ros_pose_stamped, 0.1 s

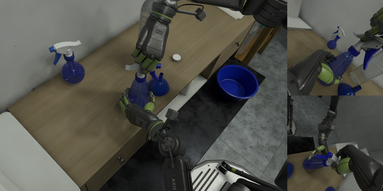R 543 113 217, 26 21 -94, -63 77 0, 1, tips 15 39 124, 16 67 125, 7 44 70, -10 40 62, -21 40 56. L 538 120 80, 61 -75 -26, -78 -63 0, 60, tips 15 -11 125, 21 -85 126, 4 -88 125, -13 -88 121, -27 -85 109. Camera 270 489 762, 31 -46 -83, -74 -67 9
right_pose: {position: {x: 0.5433, y: 0.1126, z: 0.2171}, orientation: {x: -0.331, y: 0.928, z: 0.057, w: 0.161}}
right_gripper: {position: 0.0014}
right_thumb: {thumb_x: 0.0153, thumb_y: 0.0388, thumb_z: 0.1239}
right_index: {index_x: 0.0164, index_y: 0.0667, index_z: 0.1249}
right_middle: {middle_x: 0.0067, middle_y: 0.0436, middle_z: 0.0705}
right_ring: {ring_x: -0.0097, ring_y: 0.0403, ring_z: 0.0622}
right_little: {little_x: -0.0209, little_y: 0.0398, little_z: 0.0565}
left_pose: {position: {x: 0.5383, y: 0.1200, z: 0.0803}, orientation: {x: 0.717, y: -0.344, z: 0.548, w: 0.261}}
left_gripper: {position: 0.0601}
left_thumb: {thumb_x: 0.0154, thumb_y: -0.0112, thumb_z: 0.1246}
left_index: {index_x: 0.0211, index_y: -0.0852, index_z: 0.1256}
left_middle: {middle_x: 0.0041, middle_y: -0.0875, middle_z: 0.1250}
left_ring: {ring_x: -0.0132, ring_y: -0.0883, ring_z: 0.1215}
left_little: {little_x: -0.0272, little_y: -0.0850, little_z: 0.1094}

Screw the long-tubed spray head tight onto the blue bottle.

right_pose: {position: {x: 0.5421, y: 0.1120, z: 0.2179}, orientation: {x: -0.156, y: 0.974, z: 0.027, w: 0.162}}
right_gripper: {position: 0.0000}
right_thumb: {thumb_x: 0.0173, thumb_y: 0.0608, thumb_z: 0.1149}
right_index: {index_x: 0.0184, index_y: 0.0457, index_z: 0.1179}
right_middle: {middle_x: 0.0067, middle_y: 0.0436, middle_z: 0.0675}
right_ring: {ring_x: -0.0097, ring_y: 0.0403, ring_z: 0.0592}
right_little: {little_x: -0.0205, little_y: 0.0406, little_z: 0.0550}
left_pose: {position: {x: 0.5381, y: 0.1193, z: 0.0794}, orientation: {x: 0.717, y: -0.343, z: 0.547, w: 0.261}}
left_gripper: {position: 0.0454}
left_thumb: {thumb_x: 0.0149, thumb_y: -0.0305, thumb_z: 0.1216}
left_index: {index_x: 0.0208, index_y: -0.0770, index_z: 0.1254}
left_middle: {middle_x: 0.0041, middle_y: -0.0812, middle_z: 0.1243}
left_ring: {ring_x: -0.0132, ring_y: -0.0852, ring_z: 0.1215}
left_little: {little_x: -0.0273, little_y: -0.0848, little_z: 0.1094}
